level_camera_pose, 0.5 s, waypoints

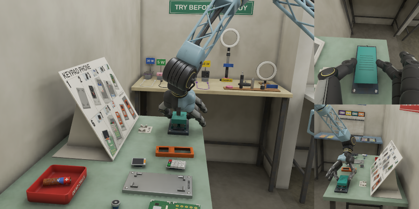R 96 332 1023, 9 71 70, 99 0 -12, 51, tips 0 -39 175, 30 99 175, 0 35 178, -30 95 177. Camera 387, 1 27 96, 100 -2 0
R524583506509571570599500488051t500500500i500500500m500500500r500500500

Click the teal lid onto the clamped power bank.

R524585506509571570599500488036t500533488m500450477
